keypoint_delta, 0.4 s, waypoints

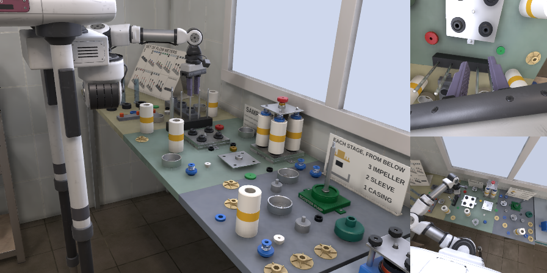R -35 390 1502, 1 100 0, -63 1 -77, 32. Base. Camera 588, 1 36 93, 100 -4 0

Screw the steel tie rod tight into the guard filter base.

R411461553485499510512499494 B500500500
